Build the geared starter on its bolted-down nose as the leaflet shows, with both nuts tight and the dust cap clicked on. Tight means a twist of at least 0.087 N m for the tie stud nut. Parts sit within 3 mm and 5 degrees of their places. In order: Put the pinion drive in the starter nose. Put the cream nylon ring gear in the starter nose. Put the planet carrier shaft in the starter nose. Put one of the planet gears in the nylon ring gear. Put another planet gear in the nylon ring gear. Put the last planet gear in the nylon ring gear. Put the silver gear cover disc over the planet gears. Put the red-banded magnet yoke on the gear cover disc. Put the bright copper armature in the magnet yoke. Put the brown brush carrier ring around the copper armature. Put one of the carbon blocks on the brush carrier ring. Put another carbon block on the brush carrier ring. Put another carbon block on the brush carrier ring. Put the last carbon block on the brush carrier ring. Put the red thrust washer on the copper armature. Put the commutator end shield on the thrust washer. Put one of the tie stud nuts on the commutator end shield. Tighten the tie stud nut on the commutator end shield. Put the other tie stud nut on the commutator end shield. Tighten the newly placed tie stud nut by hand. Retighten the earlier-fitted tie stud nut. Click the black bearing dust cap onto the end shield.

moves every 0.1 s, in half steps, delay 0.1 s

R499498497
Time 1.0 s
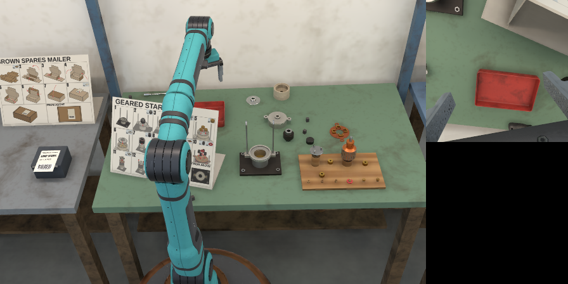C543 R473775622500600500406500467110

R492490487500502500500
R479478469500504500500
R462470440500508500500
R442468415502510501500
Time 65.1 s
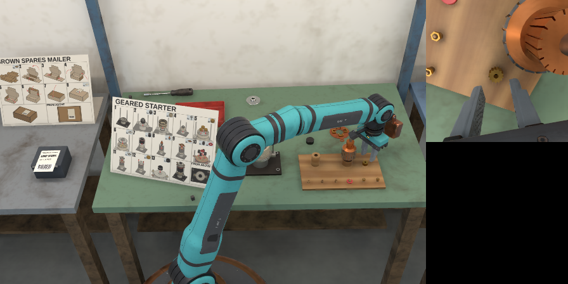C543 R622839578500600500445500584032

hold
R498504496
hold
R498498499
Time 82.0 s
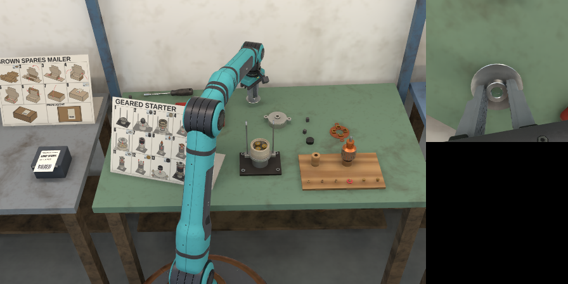C543 R520833674500600500433500425025

R502406388500504500500
R502410383
R500416378500504500500
R501420377
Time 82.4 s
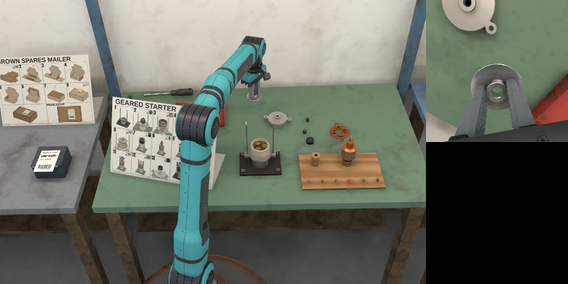C543 R520818656500600501432500427025

R500424374500504500500
R501426373
R501428370500504500500
R500430370
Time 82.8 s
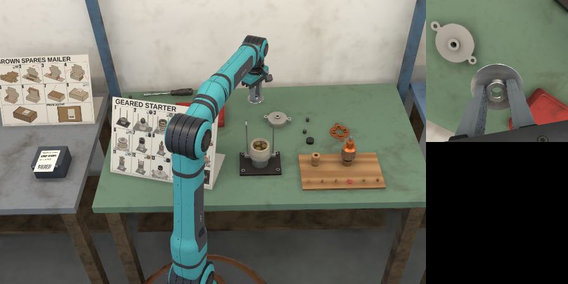C543 R521807638500600501431501428025

R501432368497504500500
R500434368497504500500
R501438367
R501442366500504500500
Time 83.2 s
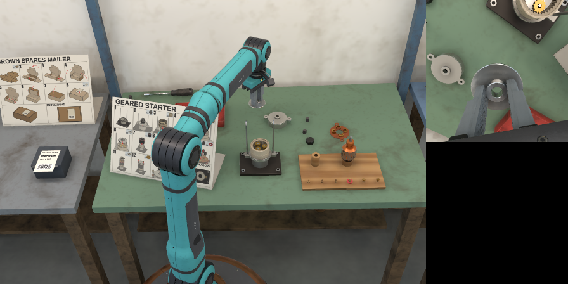C543 R521796617500600501429500429025

R502450364
R502460370499504499500
R501482392
R500508422
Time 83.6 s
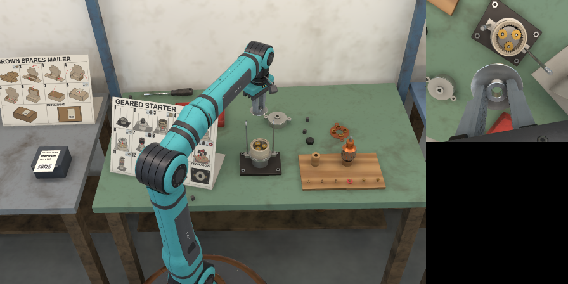C543 R521788595500600501428501431025

R500550453
R499586477
R500614492
R498624496
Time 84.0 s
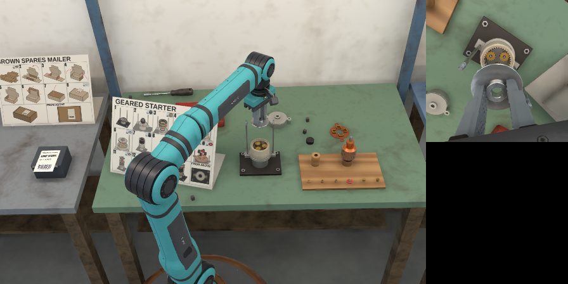C543 R521794586500600500428500431025

R498612496
R498588496
R500554497
hold
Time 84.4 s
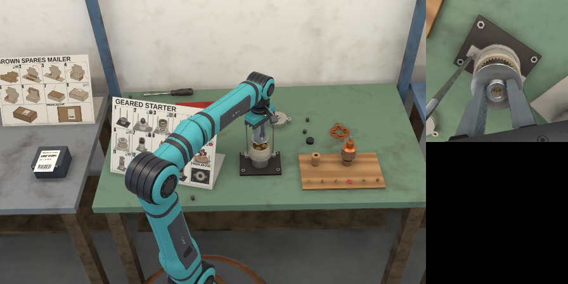C543 R521813585500600500428500431025

hold
hold
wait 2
R499500499
R499504499501502501500
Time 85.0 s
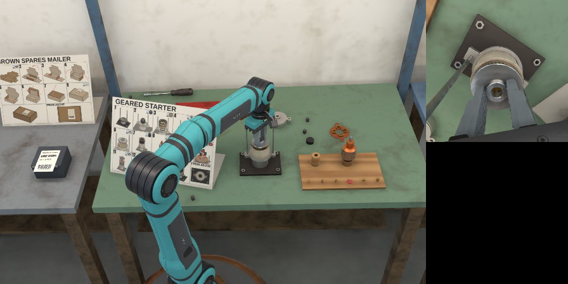C543 R521816585500600500428500431025

R499508499
R499510499
R499512499500500500500
R500512497
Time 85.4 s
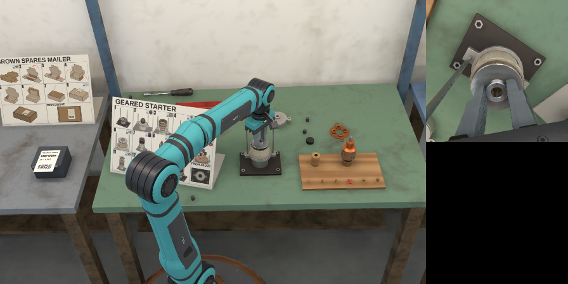C543 R521818585500600500427500432025

R500512497
R498508496
hold
hold
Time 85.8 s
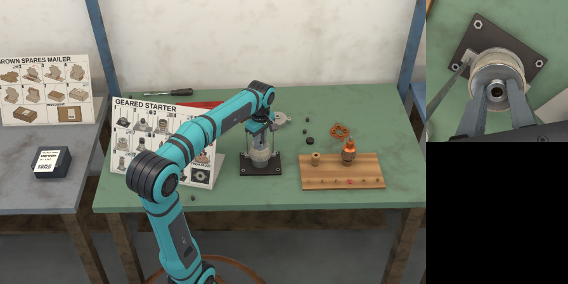C543 R521820585500600500427500432025

R499498499
hold
hold
R500498497500500500515
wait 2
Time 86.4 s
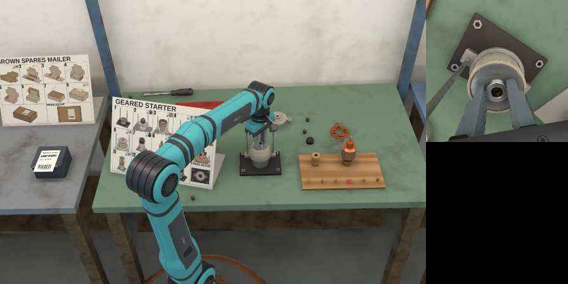C543 R521821585500600500427500432037

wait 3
R499490499
R499464499
R499434499
R500402497
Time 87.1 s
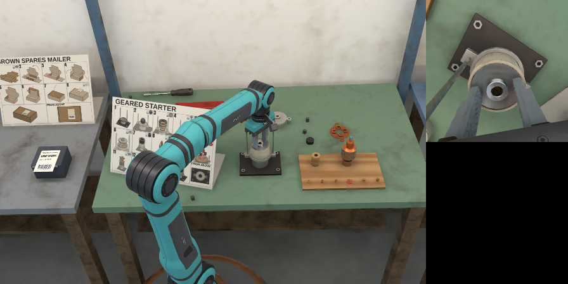C543 R521818585500600500427500432040

R500384497
R500372497
R499368499
R497370497
